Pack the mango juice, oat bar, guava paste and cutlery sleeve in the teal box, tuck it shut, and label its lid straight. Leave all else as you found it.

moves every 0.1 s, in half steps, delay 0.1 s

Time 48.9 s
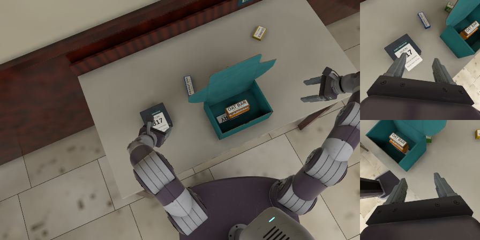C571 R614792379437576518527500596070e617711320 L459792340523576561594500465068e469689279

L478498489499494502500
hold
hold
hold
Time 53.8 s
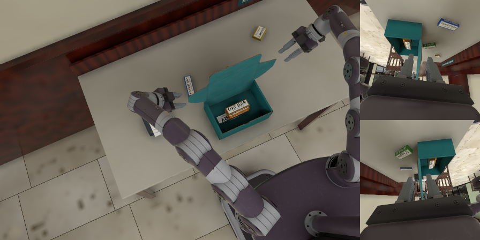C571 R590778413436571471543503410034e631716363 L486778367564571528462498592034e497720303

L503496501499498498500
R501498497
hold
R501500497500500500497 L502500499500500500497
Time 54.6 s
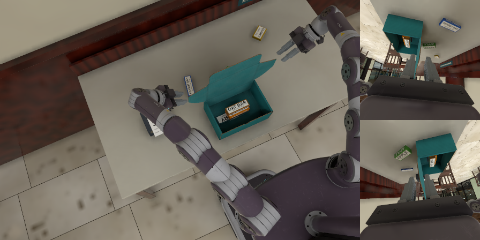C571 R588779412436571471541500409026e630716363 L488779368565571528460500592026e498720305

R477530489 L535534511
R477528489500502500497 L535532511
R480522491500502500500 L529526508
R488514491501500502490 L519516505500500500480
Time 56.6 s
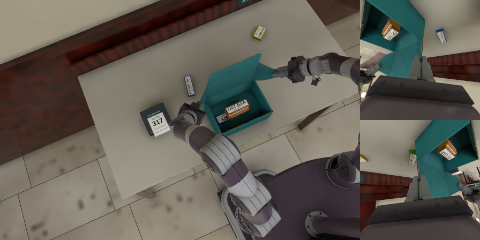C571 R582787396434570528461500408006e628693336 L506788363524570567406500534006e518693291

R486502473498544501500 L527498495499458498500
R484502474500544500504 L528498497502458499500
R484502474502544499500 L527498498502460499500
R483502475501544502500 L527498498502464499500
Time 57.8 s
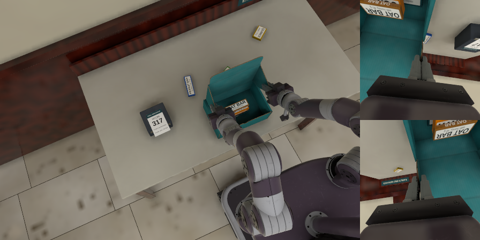C571 R572789384471563572407500464010e615694314 L520790362468563571409501459006e544693288

R500524474526506515500e458532512 L522524482532480511500
R504528472527500514500 L515532479536490513500
R505532474524498513500 L511536479537496515500
R507534477519500512500 L510540482538500517500
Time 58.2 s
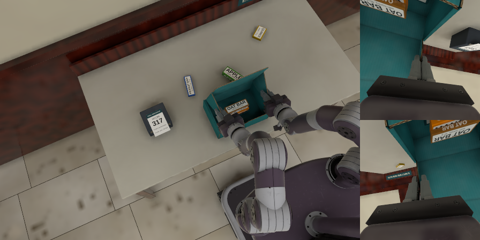C571 R573795378469547583406498466010e606703316 L523795358456542580413504450006e549706297

R508536479516500511500 L508544483538502517500
R510534482516498511500 L505540485535504519500
R511530487514498508500 L500534488528508518500
R508522490509496504506e479536515 L498524489518510515500
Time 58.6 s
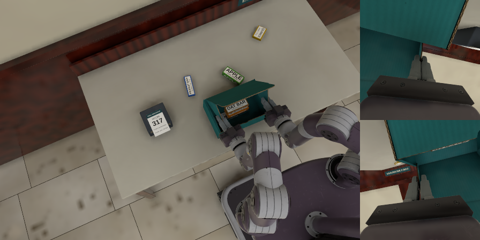C571 R575802374466534588406495465010e601715318 L524803354454512588412505453006e551729306

R505510490500492500500
R504500484493482497511 L501502497501502502500
R507498473488468491500
R510498463483458487503
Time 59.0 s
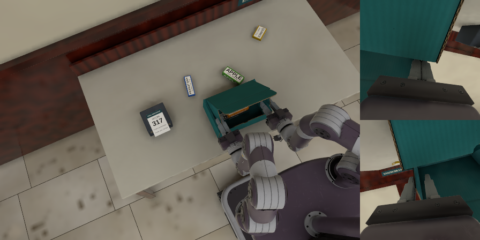C571 R576804371455537581412496453027e604714322 L524805354457505590410503457006e549734306

R515496456481450484500
R524492462480446479500
R538482482481448476500
R545472505488448472509
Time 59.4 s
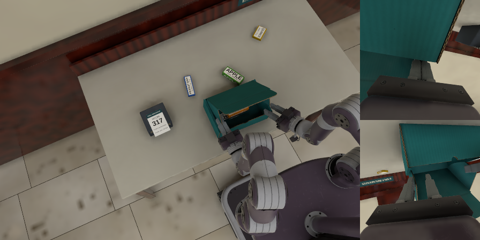C571 R580803364437553557431497427030e621702326 L524805354457505590410503457006e549734306

R542462523498446471500
R532456537508444471509
R524450544513444476500
R515444547514444477510
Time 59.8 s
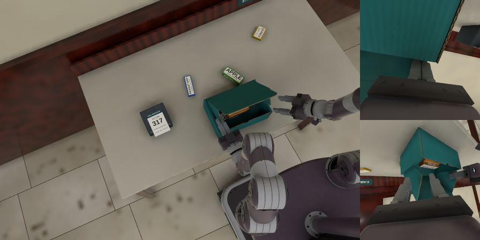C571 R587793371431567528471510405048e631691327 L524805354457505590410503457006e549734306

R500436549514446477500
R486428551514448477509
R475424548514450477500
R460426538514454480508
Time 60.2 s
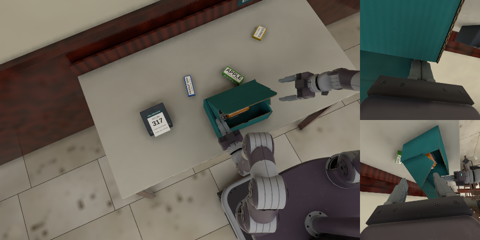C571 R585778382436576508513521403067e630685328 L524805354457505590410503457006e549734306

R444432523511460484500
R428442502507468489500
R416458478505480492500
R411474461502490496500
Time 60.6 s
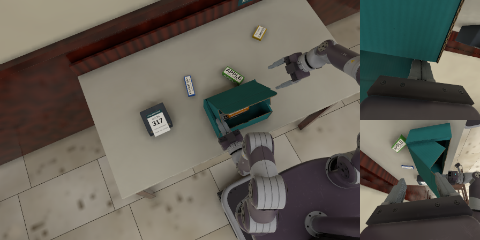C571 R572767384442582498536524410075e623684327 L524805354457505590410503457006e549734306

R410484449
R414488447
R420490450
R433492459
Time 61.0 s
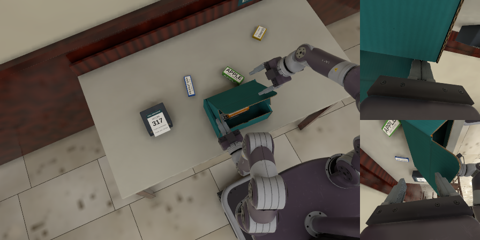C571 R551763373444583497539524411075e617683322 L524805354457505590410503457006e549734306

R453494470
R474496481
R490498492
R499500498501500502500
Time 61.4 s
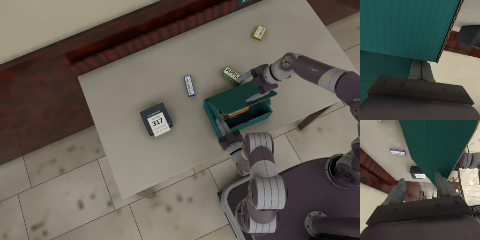C571 R544763369444583497539524411075e614683321 L524805354457505590410503457006e549734306

hold
hold
R493500493498502501500
R485506488498504501500
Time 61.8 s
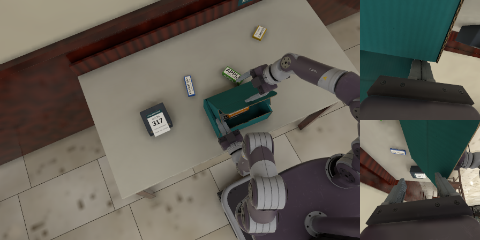C571 R543763369443582498538524411075e614683321 L524805354457505590410503457006e549734306

R486518478500504500500
R493530469
R500542469501502502500
R503548477
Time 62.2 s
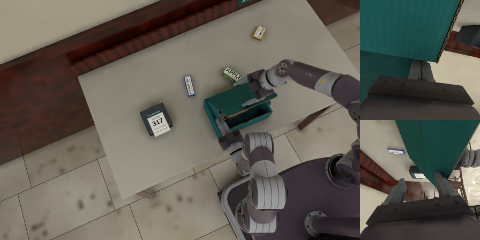C571 R541768364443582499537524410075e613683319 L524805354457505590410503457006e549734306

R502554492500500500500
R498558504500500500483
R494554513
R493550519503500501483
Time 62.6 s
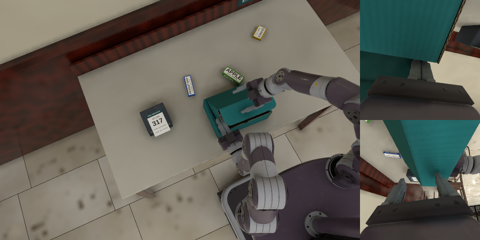C571 R542779363443582498537523410059e609687324 L524805354457505590410503457006e549734306

R493540519502500499500
R494528513500500500490
R498516508
R499510503502502499497
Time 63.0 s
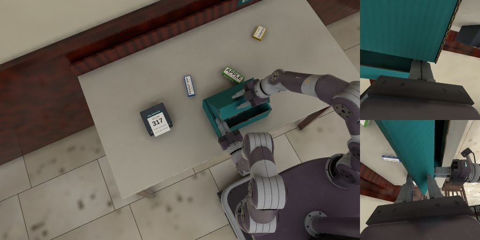C571 R540785366443582498537523410035e607690328 L524805354457505590410503457006e549734307

R500508500502502499500
hold
hold
L501498497500502500514
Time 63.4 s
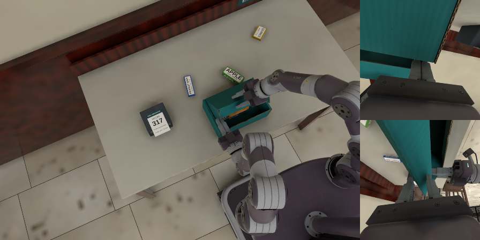C571 R540786366443582499536524410033e607690327 L524805354457505590410503457006e549734306

hold
hold
hold
L502500499498500501503
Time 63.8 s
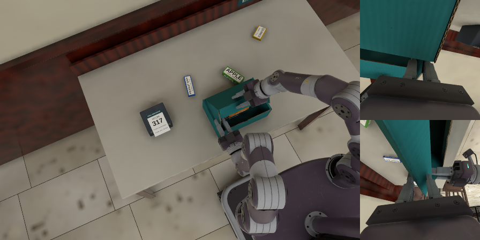C571 R540786366443582499536524410033e606691327 L524805353458505590410503457020e548734306

L506500491496506500500
L511498484492516498504
L517498473486530497500
L522500463479542496503
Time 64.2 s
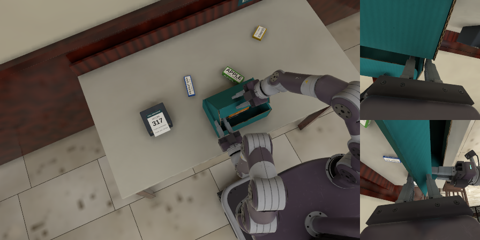C571 R540786366443582499536524410033e606691327 L526805351465510593406502465027e543731304

L519498458472552496500
R500504500500500500500 L506492456469556495500
R500510496507500503500 L472488458473542486500
R503516489513500506500 L439490465480520475504
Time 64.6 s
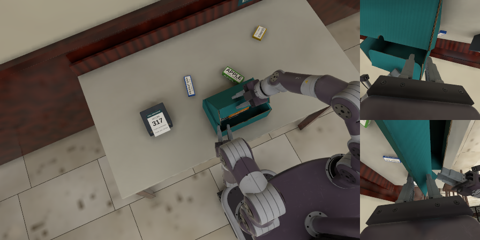C571 R540786366442582499536525410033e607691327 L528804342501530596400503500030e520717291

R507526481522500510500 L420498476491492459500
R510532478528500511500 L413504485503468447500
R511536477531500512500 L414508489507458442500
R510538478529500513500 L415510491507456439500
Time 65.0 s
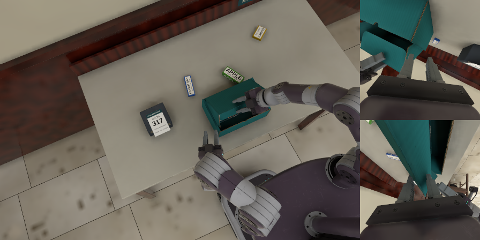C571 R541792362437576514533543416033e610695320 L511804338501532595407536489034e507717283

R511538479529498513500 L415510491507454439500
R510538482531498512500 L414510489507454439500
R508534486527500509500e508544479 L414512489508454441500
R505526490519500507509e492524498 L414512489506454440500
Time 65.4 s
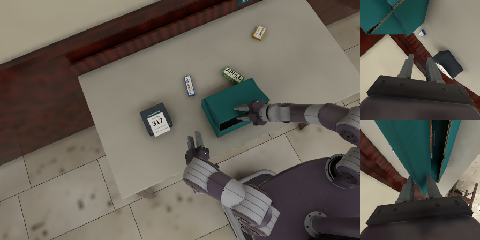C571 R543800358430565529529563428033e614707312 L493807336484531594440573466034e500721281

R505518492504500502500e491508505 L412514490506452440500
R505508492490502495516 L416514488507454442500
R505504490478500490500 L424510488507458446500
R505504485471500487513 L437510489505464455500
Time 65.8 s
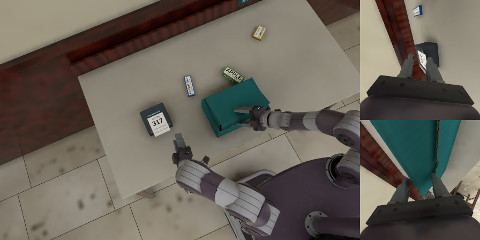C571 R544804356431566530529563428058e612706314 L474810334469537588490590458034e495720280

R508506486468500487500 L456506494504474467500
R507506489468500487508 L474502495502484480500
R509522488471500487500 L489500497501492490500
R509536488478500490500
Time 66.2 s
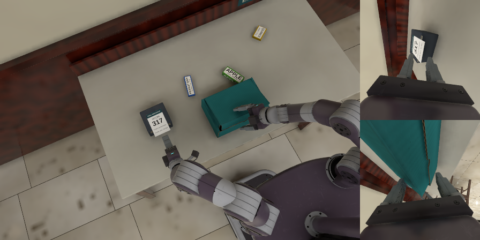C571 R545805353437577513534542416078e606701322 L466812333463543583517591461034e494719280

R506540491487500494500e473516533 L502498499e503500501
R506532494495500499500
R511510498
R521490504498500501500
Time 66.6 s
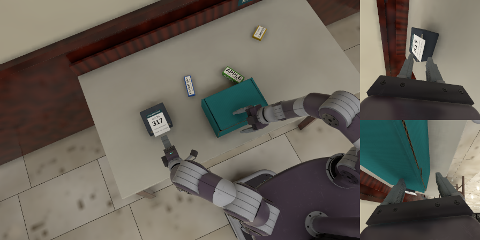C571 R546813352440580507536534413078e603703326 L465812333463543583518590461034e495719280

R542480514494498506500
R564484524490496511500
R580490531487494513500
R585494532483494515500
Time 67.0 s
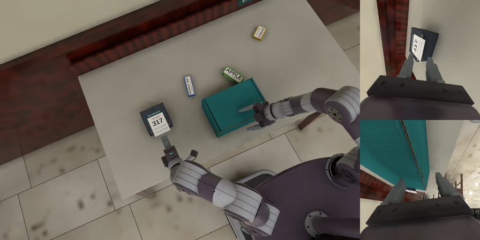C571 R559809357435576500536531412078e611701333 L465812332463543583518590461034e495719280

R583498532483494515500
R572502526487494513500
R547510516494496509500
R522518505498498504500
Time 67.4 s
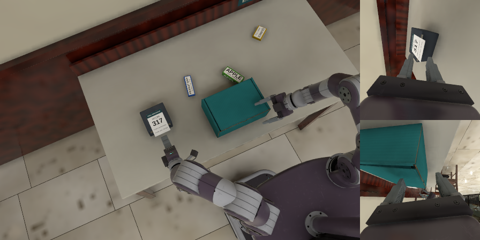C571 R573810362428569491536526410078e622705344 L466812333463543583518590461034e495719280

R507512500498500501500
hold
R502500499
hold
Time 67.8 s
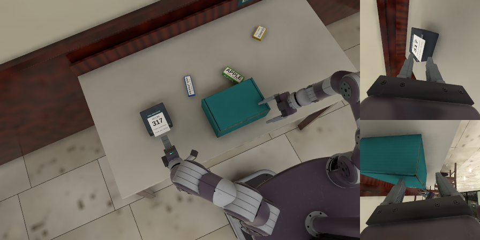C571 R574812363428568490536526410078e622707345 L466812333463543583518590461034e495719280

hold
hold
hold
L503498501
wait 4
R502502499
hold
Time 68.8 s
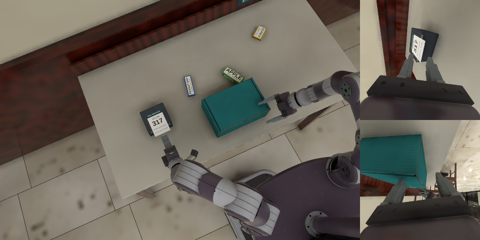C571 R574812363428568490536526410078e622707345 L466812333463543583518590461034e495719280

hold
hold
hold
R501502497 L501502502504500502500
L500506507508500505500
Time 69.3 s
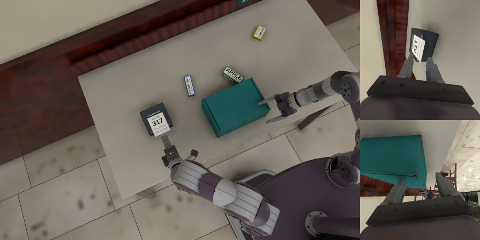C571 R574812363428568490536526410078e622707345 L466812333463541583517591463034e494719280

R500502500 L497514518514498508500
L493518527520498509500
R502502499 L490518537519500507500
L487514543513500506497
